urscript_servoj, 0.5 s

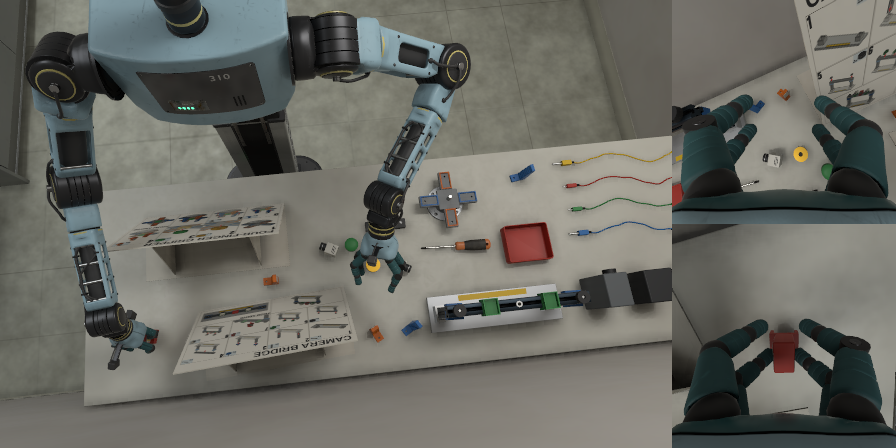R joints 25 23 -25 55 27 -60 110, 539 -328 70, 24 -5 -97, -21 -98 0, 31, tips 18 -24 131, 19 23 131, -19 17 130, -19 -17 130. L joints -22 59 -10 124 20 -43 113, 452 303 244, 68 -9 -73, -33 -92 -20, 63, tips 18 39 131, 19 -40 131, -19 -40 131, -19 42 131. Torso joints 930. Base. Camera 564 184 1315, -23 3 -97, 10 99 1
servoj([0.4291, 0.4044, -0.4387, 0.9662, 0.4682, -1.0398, 1.9198]) # right
rq_move(184) # right
set_thumb([0.018, -0.024, 0.131]) # right
set_index([0.019, 0.023, 0.131]) # right
set_middle([-0.019, 0.017, 0.130]) # right
set_ring([-0.019, -0.017, 0.130]) # right
servoj([-0.3903, 1.0370, -0.1739, 2.1567, 0.3482, -0.7569, 1.9718]) # left
rq_move(111) # left
set_thumb([0.018, 0.039, 0.131]) # left
set_index([0.019, -0.040, 0.131]) # left
set_middle([-0.019, -0.040, 0.131]) # left
set_ring([-0.019, 0.042, 0.131]) # left
set_torso([0.930])
set_base([0.000, 0.000, 0.0000])

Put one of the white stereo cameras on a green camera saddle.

servoj([0.3959, 0.4730, -0.4432, 1.1398, 0.4971, -1.1481, 1.9720]) # right
set_index([0.019, 0.024, 0.131]) # right
set_middle([-0.019, 0.000, 0.123]) # right
set_ring([-0.019, -0.001, 0.123]) # right
servoj([-0.1308, 1.1525, -0.6144, 2.1752, 0.1250, -0.8979, 1.2189]) # left
rq_move(119) # left
set_thumb([0.018, 0.038, 0.131]) # left
set_index([0.019, -0.038, 0.131]) # left
set_middle([-0.019, -0.038, 0.131]) # left
set_ring([-0.019, 0.038, 0.131]) # left
